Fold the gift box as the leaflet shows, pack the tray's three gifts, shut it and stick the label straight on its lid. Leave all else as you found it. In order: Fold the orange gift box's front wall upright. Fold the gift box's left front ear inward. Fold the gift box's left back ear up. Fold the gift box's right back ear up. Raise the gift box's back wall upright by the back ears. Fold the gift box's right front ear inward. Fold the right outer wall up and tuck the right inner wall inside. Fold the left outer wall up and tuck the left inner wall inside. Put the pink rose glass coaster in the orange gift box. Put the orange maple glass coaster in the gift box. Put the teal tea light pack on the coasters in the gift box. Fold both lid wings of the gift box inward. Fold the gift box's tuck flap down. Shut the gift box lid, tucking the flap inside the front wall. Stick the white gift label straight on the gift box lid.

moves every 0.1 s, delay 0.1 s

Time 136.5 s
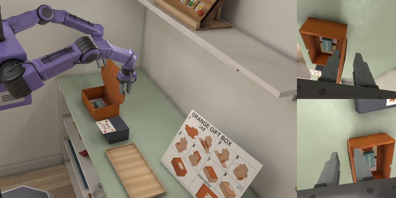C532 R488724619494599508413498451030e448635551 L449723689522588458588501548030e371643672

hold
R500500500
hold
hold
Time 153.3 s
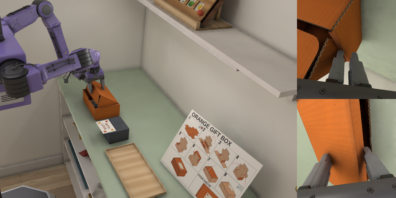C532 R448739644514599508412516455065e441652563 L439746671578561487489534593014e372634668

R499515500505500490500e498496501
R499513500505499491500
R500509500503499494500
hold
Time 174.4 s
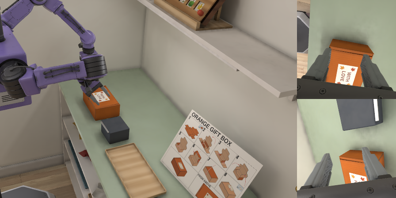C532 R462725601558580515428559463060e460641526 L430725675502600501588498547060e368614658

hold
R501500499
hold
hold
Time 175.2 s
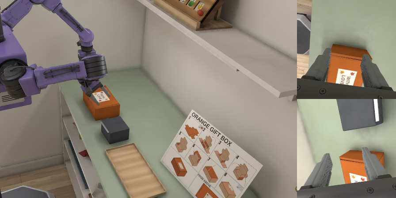C532 R462725601558580515428559463060e460641526 L428724677502600501588498547060e367614659

hold
hold
hold
hold
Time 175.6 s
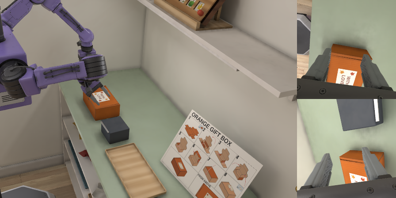C532 R462725601558580515428559463060e460641526 L429724676502600501588498547060e367614659

done
